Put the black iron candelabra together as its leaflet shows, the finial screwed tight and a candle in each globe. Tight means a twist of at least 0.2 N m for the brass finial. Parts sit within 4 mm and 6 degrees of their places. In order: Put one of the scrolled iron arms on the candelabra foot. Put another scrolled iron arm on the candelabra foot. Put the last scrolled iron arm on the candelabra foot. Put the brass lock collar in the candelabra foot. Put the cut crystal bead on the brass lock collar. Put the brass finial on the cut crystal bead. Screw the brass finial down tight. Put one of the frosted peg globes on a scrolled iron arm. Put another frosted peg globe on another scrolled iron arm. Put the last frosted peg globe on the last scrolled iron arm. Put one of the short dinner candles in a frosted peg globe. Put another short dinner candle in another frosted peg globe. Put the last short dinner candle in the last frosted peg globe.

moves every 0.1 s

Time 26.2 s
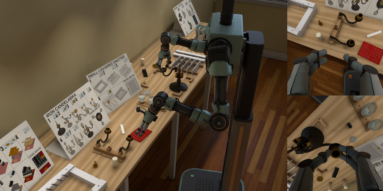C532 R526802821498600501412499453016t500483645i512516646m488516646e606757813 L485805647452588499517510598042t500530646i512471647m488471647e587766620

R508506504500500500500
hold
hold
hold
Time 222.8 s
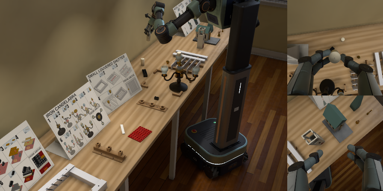C532 R651782999489593535590494544062t500460646i512539647m488539647e705762938 L501767899471594520561502579022t500520646i512481646m488481647e524733811

hold
B498499503
B494494513
B487487528
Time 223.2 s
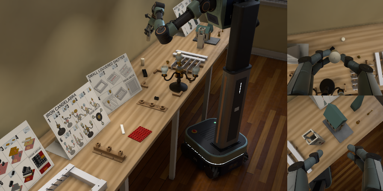C532 R649783999488593535589494545062t500460646i512539647m488539647e705762939 L501767897471594519560502580022t500520646i512481646m488481647e525733809

B481480544
B474474557
B471470565
B468466572
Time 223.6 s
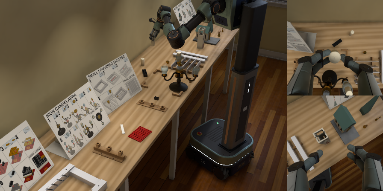C532 R640782999483593533582494557062t500460646i512539647m488539647e707762944 L511767873468594515547502588022t500520646i512481646m488481647e547732789

B466463577
B467464576
B468466575
B471468569
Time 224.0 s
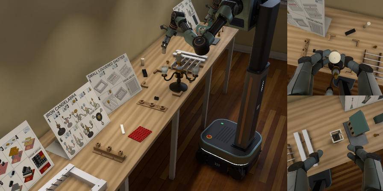C532 R628782999476593529567494574062t500460646i512539647m488539647e706763952 L531767840466594508527502596022t500520646i512481646m488481647e585733767

B475474557
B480479545
B485486533
B493493517
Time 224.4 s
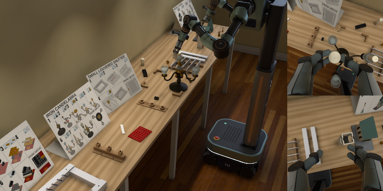C532 R622782996473593525557494582062t500460646i512539647m488539647e704763958 L546767824465594503515502599022t500520646i512481646m488481647e610733758

hold
hold
hold
hold
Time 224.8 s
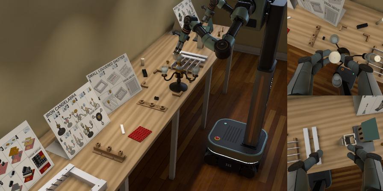C532 R619783995473593525556494583062t500460646i512539647m488539647e704763958 L547767822465594503513502599022t500520646i512481646m488481647e612733757

hold
hold
hold
hold
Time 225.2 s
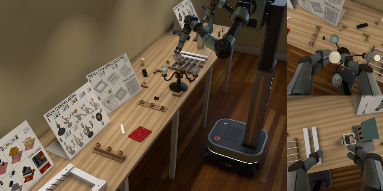C532 R620782995472593525556494583062t500460646i512539647m488539647e705762958 L548767822465594502513502599022t500520646i512481646m488481647e612733757

hold
hold
L489506500501497499500
L476514501501493498500
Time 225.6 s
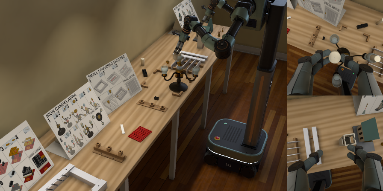C532 R620782995472593525556494583062t500460646i512539647m488539647e704762958 L546768821465594502512502599022t500520646i512481646m488481647e612735759

L464522502501490497500
L459525503501489497500
L466524503501491498500
L478519502500493499500
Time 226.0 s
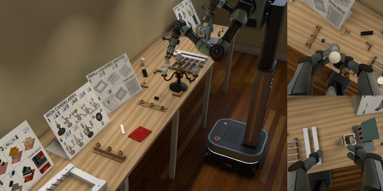C532 R620783995472593525556494583062t500460646i512539647m488539647e704763958 L531778823470595500498499600022t500520646i512481646m488481647e608751779

L491513500
L498508499
hold
hold
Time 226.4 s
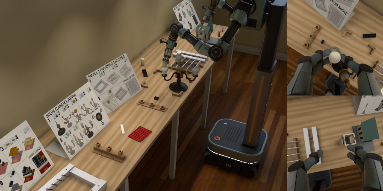C532 R620782995472593525556494583062t500460646i512539647m488539647e705762958 L528782823470595499495500600022t500520646i512481646m488481647e608753783

hold
hold
L501501500
L502503499501500500500
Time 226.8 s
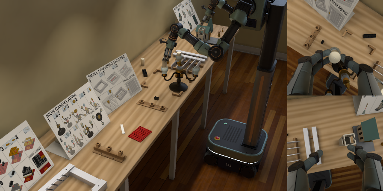C532 R620783995472593525556494583062t500460646i512539647m488539647e704762958 L528782823470595498495500600022t500520646i512481646m488481647e609753783

L502506499i500505499
L501508499
L501512500
L501515500
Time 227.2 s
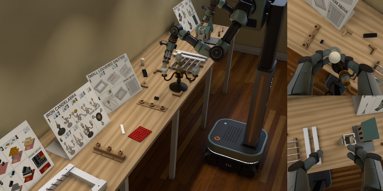C532 R620782995472593525556494583062t500460646i512539647m488539647e705762958 L528786823470595499495499600022t500520646i512481646m488481647e610754783

L501517500
L501517500
L501513500
L501508500
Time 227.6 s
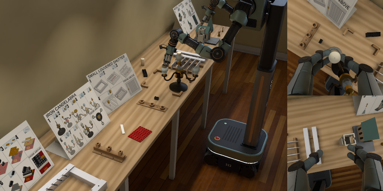C532 R620782995472593525556494583062t500460646i512539647m488539647e704762958 L528793823470595499495499600022t500520646i512481646m488481647e612756784

L501504499
hold
hold
Lt500493497i500504499m500506498
Lt500498499i500501499m500502499
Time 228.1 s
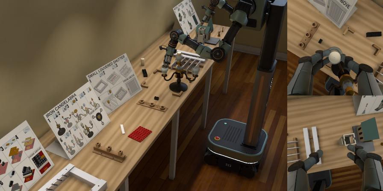C532 R620782995472593525556494583062t500460646i512539647m488539647e704762958 L528794823470595499495499600022t500520645i512481646m488481647e613756785

Lt500501500i500499500m500499500
Lt500502500i500498500m500498500
Lt500503500i500497500m500497500
Lt500504500i500495500m500495500
Lt500505500i500494500m500493500
